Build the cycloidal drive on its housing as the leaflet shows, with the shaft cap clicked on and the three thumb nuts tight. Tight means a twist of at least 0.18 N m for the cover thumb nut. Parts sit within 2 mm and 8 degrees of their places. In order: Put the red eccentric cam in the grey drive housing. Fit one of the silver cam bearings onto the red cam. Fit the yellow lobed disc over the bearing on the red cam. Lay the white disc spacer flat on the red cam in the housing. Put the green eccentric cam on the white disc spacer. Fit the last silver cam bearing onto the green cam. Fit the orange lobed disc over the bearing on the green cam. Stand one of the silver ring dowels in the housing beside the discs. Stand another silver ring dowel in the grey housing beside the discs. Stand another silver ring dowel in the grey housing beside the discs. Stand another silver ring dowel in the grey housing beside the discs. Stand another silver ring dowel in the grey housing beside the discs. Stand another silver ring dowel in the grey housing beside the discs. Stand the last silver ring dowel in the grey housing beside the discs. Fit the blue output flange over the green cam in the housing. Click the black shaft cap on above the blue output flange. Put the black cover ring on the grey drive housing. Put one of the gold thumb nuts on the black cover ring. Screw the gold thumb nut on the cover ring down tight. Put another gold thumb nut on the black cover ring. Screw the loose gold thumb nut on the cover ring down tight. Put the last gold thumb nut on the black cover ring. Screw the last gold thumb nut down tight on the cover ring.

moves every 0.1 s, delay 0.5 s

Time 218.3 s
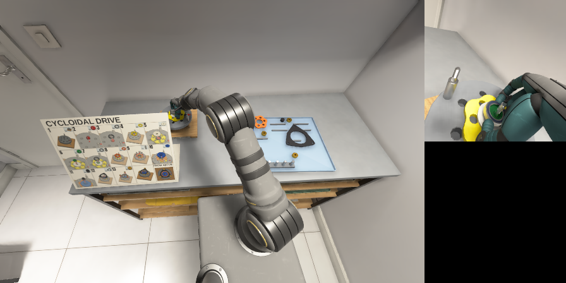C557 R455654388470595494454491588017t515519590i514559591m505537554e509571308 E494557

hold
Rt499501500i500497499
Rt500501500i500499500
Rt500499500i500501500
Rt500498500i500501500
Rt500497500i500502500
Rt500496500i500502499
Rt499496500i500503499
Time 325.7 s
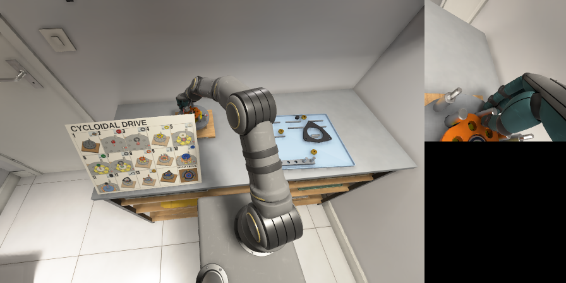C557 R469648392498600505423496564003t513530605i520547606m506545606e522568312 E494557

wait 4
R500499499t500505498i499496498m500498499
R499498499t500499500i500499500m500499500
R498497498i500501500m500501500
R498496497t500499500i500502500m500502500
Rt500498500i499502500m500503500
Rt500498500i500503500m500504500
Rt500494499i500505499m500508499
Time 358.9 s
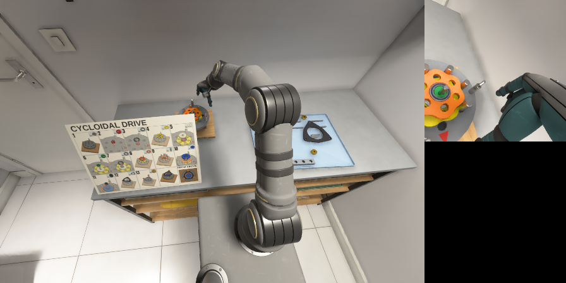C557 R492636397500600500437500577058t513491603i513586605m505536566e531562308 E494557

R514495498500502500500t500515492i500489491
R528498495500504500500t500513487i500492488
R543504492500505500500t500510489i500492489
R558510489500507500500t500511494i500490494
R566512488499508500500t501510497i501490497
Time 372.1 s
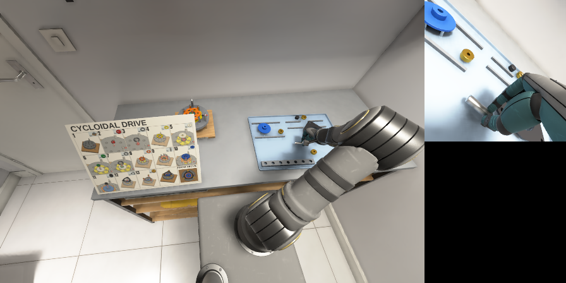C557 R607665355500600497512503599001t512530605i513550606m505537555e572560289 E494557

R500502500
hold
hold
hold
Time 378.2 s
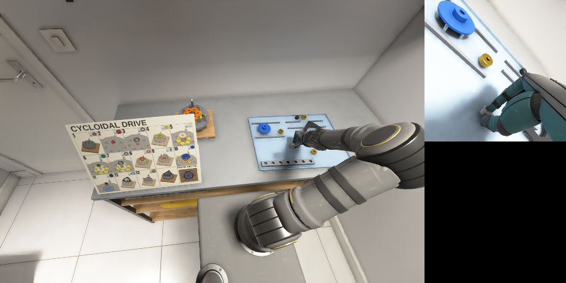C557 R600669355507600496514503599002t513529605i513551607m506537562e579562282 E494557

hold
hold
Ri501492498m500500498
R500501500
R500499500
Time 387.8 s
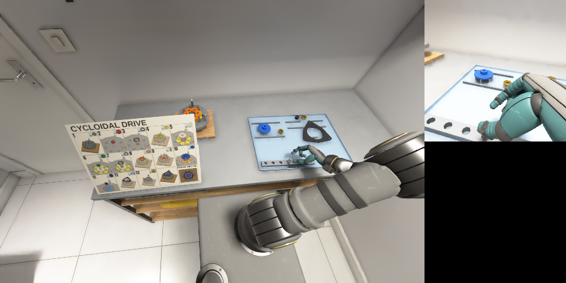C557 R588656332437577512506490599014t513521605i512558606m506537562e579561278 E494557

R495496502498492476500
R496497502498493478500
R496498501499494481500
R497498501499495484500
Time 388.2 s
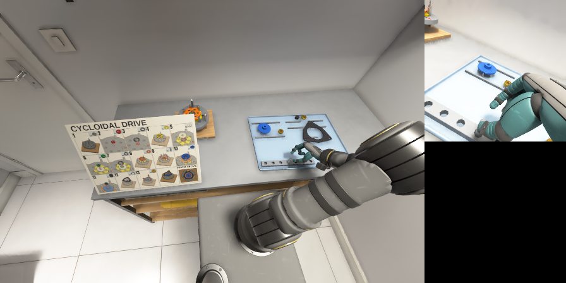C557 R587655332459591506495491599014t513521605i512558606m506537562e570555277 E494557

R497499501499496488500
R498499501499497492500
hold
hold
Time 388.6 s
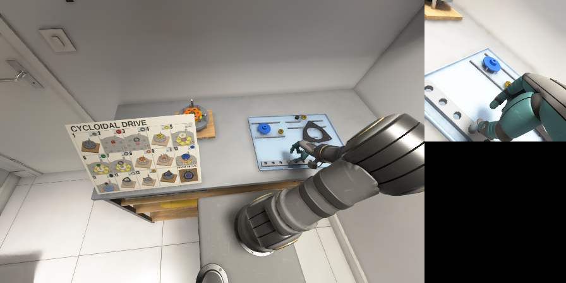C557 R586654333483599501484496599014t513521605i512558606m506537562e561550276 E494557

hold
hold
Rt500497501i501504501m499500504
Rt500487502i500514501m499503518
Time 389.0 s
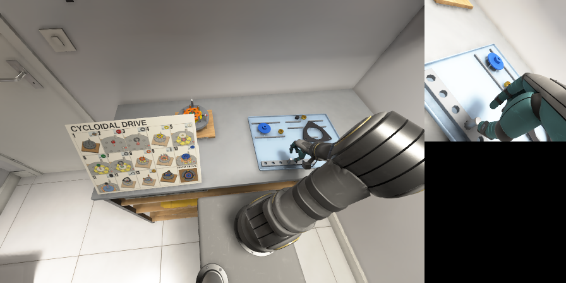C557 R586654333499600500479500598014t513521605i512558606m506537562e556548275 E494557

Rt500477500i505524500m498521535
Rt500473498i505523498m499541538
Rt500480497i505517497m500545524
Ri504509498m502535509
Rm502519500
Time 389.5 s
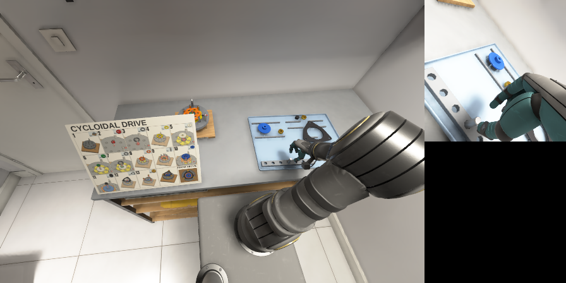C557 R586654333500600500478500598017t513519605i513560606m505536565e556548275 E494557

hold
hold
R500498501500499500500t500508501i500496501m500496500
R501496501500496500500t500514501i500490501m500489500
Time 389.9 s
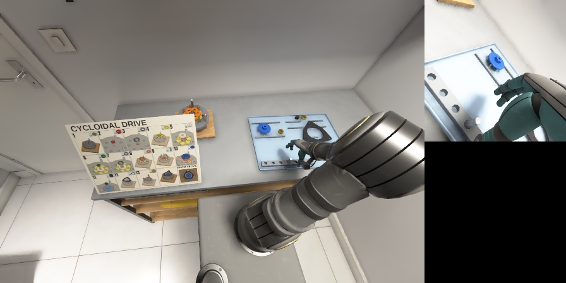C557 R586654333500600500478500598077t512492604i518586605m504577606e556548275 E494557

R501496501500492500500t500515501i500488501m500488500
R501498500500488500500t500512500i500489500m500488500
R500501500500485500500t500511500i500490500m500488500
R500502500500483500500t500513500i500490500m500488500
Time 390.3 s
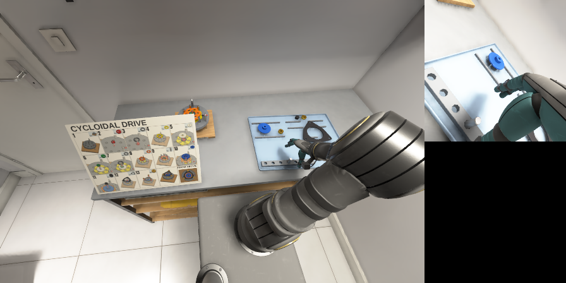C557 R586654333500600500478500598081t512490603i520589604m505589605e556548275 E494557

R500502500500484500500t500514500i500489500m500488500
R501501500500487500500t500511500i500489500m500488500
R500501500500490500500t500503500i500488500m500489500
R500500501500493500500t500503500i500494500m500495500
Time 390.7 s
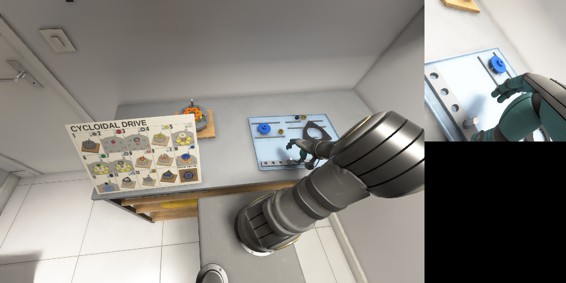C557 R586653333500600500470500595056t513507605i520575606m505575605e556548275 E494557

Rt500501500i500498500m500499500
R500500501t501509498i500497499m500497499
Rt500502500i500498500m500498500
Rt500505499i500495499m500497499
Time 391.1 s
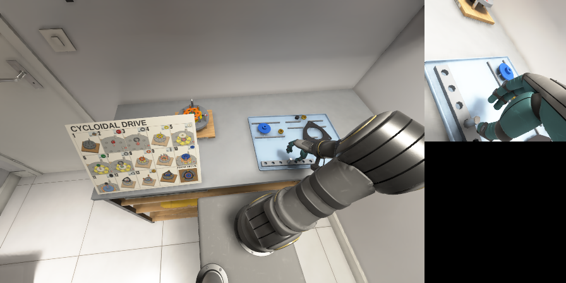C557 R586654332500600500454500589028t513521605i520562606m505561605e560549277 E494557

Rt500498500i500499500m500500501
Rt500498500
R500502500m500501500
R500507500500501501500
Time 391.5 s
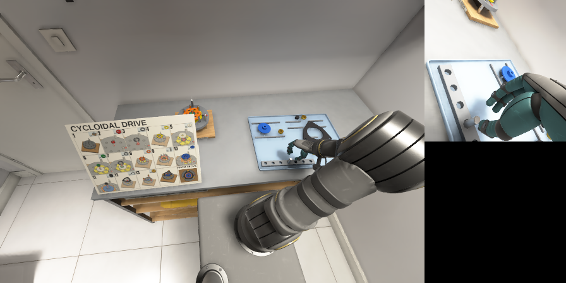C557 R586654333500600500450500586019t513525604i520556605m505556605e561550277 E494557

R500512500500502501500
R500516500
R500517500500502500500
R500516500
R500513501
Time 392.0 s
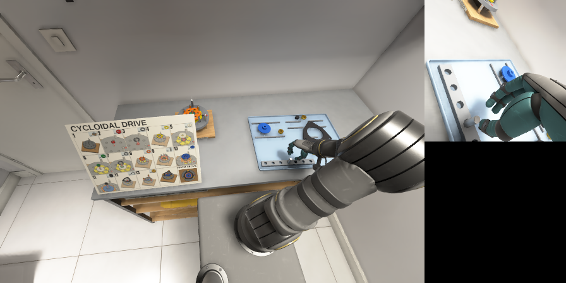C557 R586654332500600500450500587019t513524604i520554605m505555605e561550277 E494557

R500510501
R500506501
hold
R500501500
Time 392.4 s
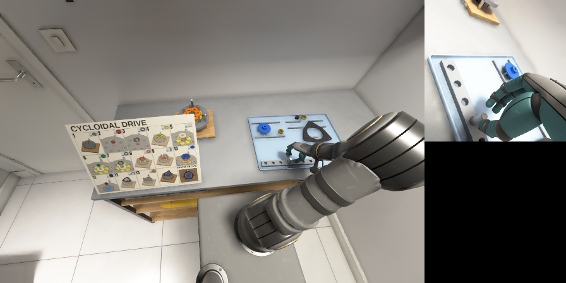C557 R586659332499600500452500588019t513524604i520554605m505556605e564552278 E494557

hold
hold
Rt500502500i500498500m500498500
Rt500504500i500495500m500496500
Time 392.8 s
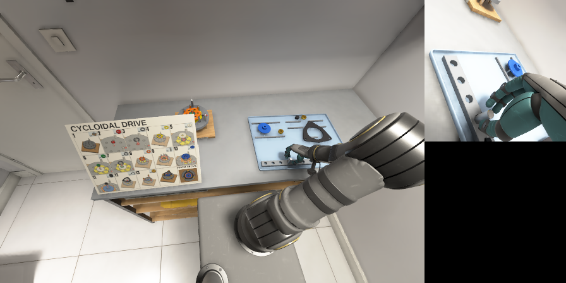C557 R586662332500600500452500588019t513524604i520554605m505556605e567553279 E494557

Rm500496500
Rt500504500i500495500m500496500
Rt500504500i500495500m500496500
Ri500495500m500496500
Rt500500501m500495500
Rt500499500i500500499m500495500
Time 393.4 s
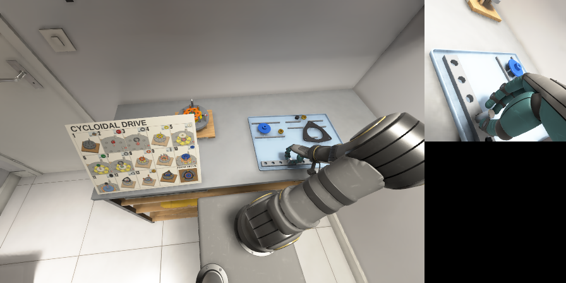C557 R586662332500600500452500588014t513526604i520552605m505553605e567553279 E494557

Rt500504499i500498499m500500499
R500499501t501510497i499497499m500500499
R500497501i499496499
R500493501m500497499
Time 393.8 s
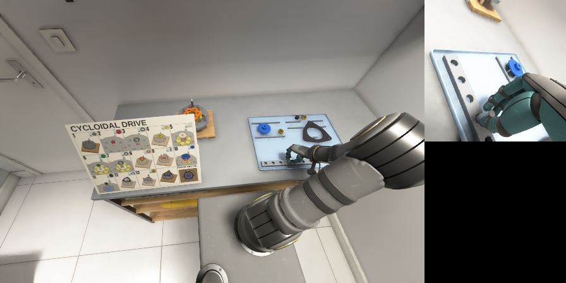C557 R586662332500600500452500588007t513528605i520547606m505549605e567553279 E494557

R500489500i499495498
R500485500i499494498m499496498
R500482500
R499480501
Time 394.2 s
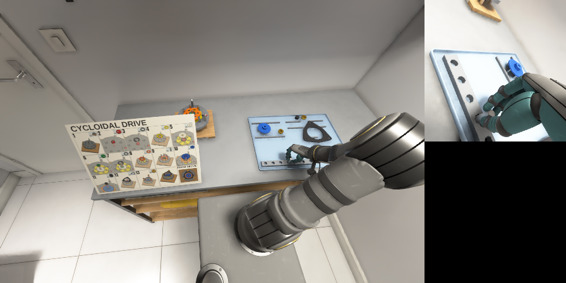C557 R586662332500600500452500588006t513530604i520547605m506549605e567553279 E494557

R496479503500499500500t501508498
R484481510501497500500
R470484518501494500500t501508497
R455487526501492501500t501509497m500496498
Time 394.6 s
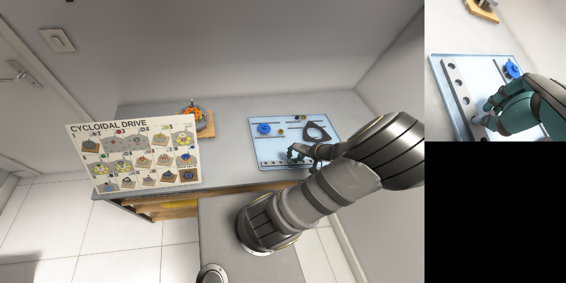C557 R586659332500600500452500588005t513530604i520546605m505548605e565552278 E494557

R448488531501490501500
R443488533501489501500
R442489534501489500500
R441488534501489500500
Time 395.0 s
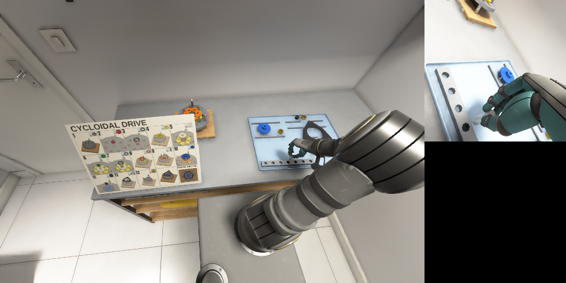C557 R584652334500600500451500587004t513530604i520545605m505548605e559550277 E494557

R441489534501489500500
R441488534501488501500t501510497i498495498
R441489534501488501500m500495498
R441488534501488501500i499494498
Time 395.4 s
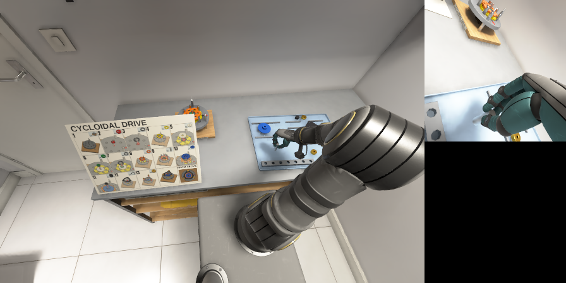C557 R568648343499600501442499581004t513530604i520545605m505548605e554548278 E494557

R441489534502489501500
R441488534502489501500
R442488534502489501500
R442488534501489501500
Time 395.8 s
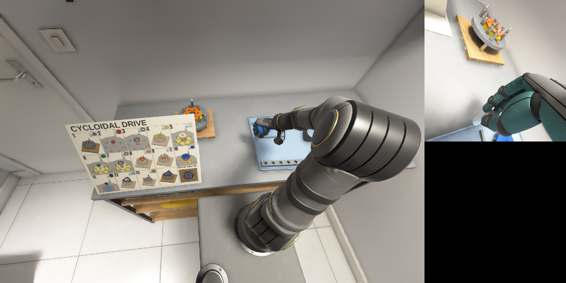C557 R549645354499600502432498573004t513530604i520545605m505548605e550547280 E494557

R442489534501489501500
R441489534501489501500
R442489534502489501500
R445489532502489500500
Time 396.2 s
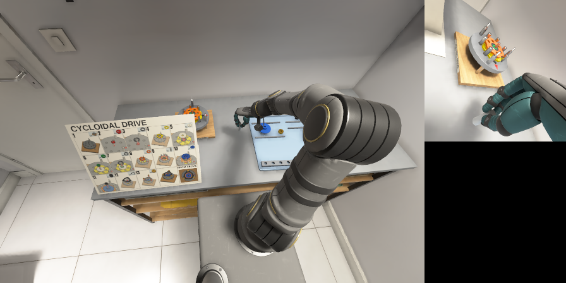C557 R530641365498600503423497564003t513531604i521544605m505548605e549549286 E494557

R449490530502490500500
R457494525501492500500
R466499520501494501500
R479505512
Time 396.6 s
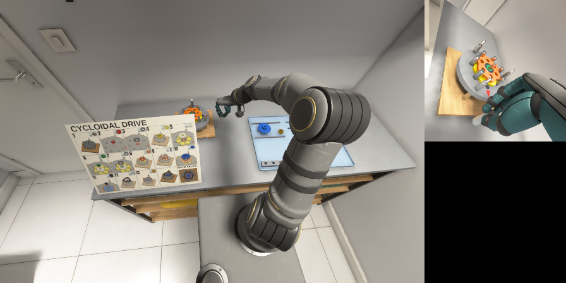C557 R511638376497600503416496553003t513531604i520544605m505548605e548553295 E494557

R490509506501498501500
R498508502t500506498i499498499m500496498
hold
hold
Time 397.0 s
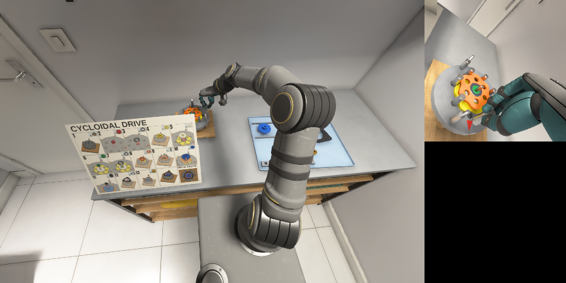C557 R495635386497600504410496544003t513531604i520544605m505548605e543559305 E494557

hold
hold
hold
hold
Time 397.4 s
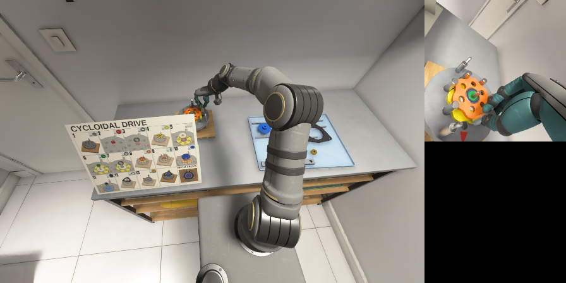C557 R491637388496600504409495542003t513531604i520544605m505548605e542562309 E494557

R501499500
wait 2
R501501499499500500500
R501503499498500499500
R501506499497500498500
R500507500
R500507500498500499500
R500507500
R500507500
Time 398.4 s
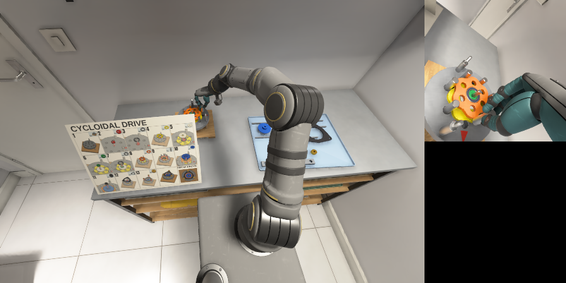C557 R491638388496600504409495542003t513530604i520544605m505548605e542562310 E494557

R500507500
R500507500
R500507500i498496498
R500507500
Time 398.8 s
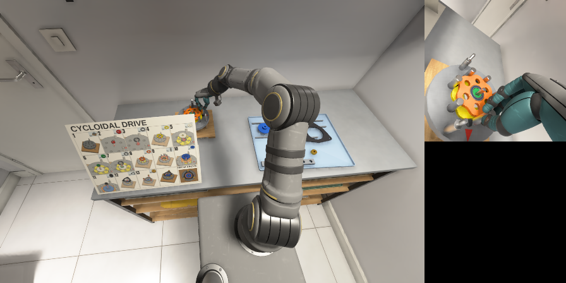C557 R491640388498600502409497542003t513530604i520544605m505548605e541563311 E494557

R500507500
R500507500
R500507500
R501507500
